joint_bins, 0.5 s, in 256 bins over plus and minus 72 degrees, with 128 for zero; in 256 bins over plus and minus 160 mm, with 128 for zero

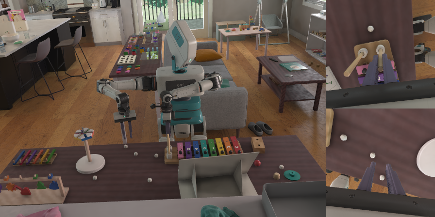R joints 115 65 -108 103 -79 92 26, 440 -349 889, 0 0 -100, 19 -98 0, 29. L joints 109 -6 -102 71 113 -83 -18, 438 -98 883, 0 -1 -100, -100 5 0, 11. Torso joints 249. Base. Camera 1961 -49 1830, -89 -4 -45, -1 100 -7

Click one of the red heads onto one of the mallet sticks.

128 128 128 128 128 128 128 58 128 128 128 128 128 128 128 65 128 128 128 128
